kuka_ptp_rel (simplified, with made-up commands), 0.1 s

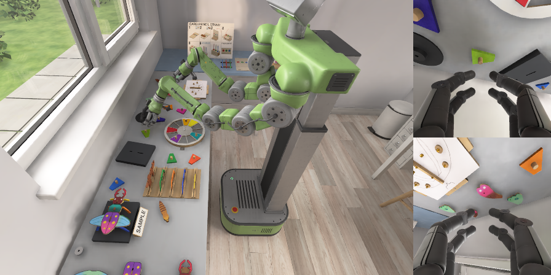R joints 27 -24 84 67 139 106 65, 531 -460 158, 50 -40 -77, 61 79 0, 24, tips 18 -20 146, 18 20 147, -18 20 147, -18 -20 147. L joints -36 45 11 55 115 109 107, 685 -86 87, 54 22 -81, -36 93 1, 24, tips 18 20 146, 18 -20 147, -18 -21 147, -18 20 147. Torso joints 577. Base. Camera 355 803 840, -1 -72 -70, -100 0 2

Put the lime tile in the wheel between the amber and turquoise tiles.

L: PTP_REL {A1 0.35, A2 0.72, A3 -0.39, A4 -0.75, A5 0.47, A6 -0.74, A7 0.27}
L: GRIP(24.5)
